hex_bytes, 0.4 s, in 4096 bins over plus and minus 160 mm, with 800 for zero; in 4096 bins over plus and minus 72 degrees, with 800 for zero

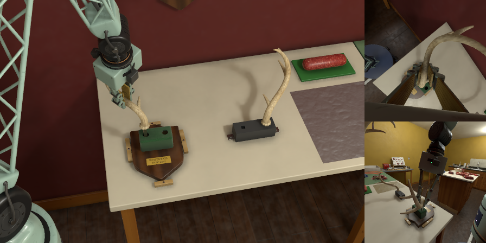R -209 1116 1087, -5 97 26, 60 -18 78, 19. Camera 1312, -2 75 66, 100 2 0

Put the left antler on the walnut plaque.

7E17EC86F800800800FEE
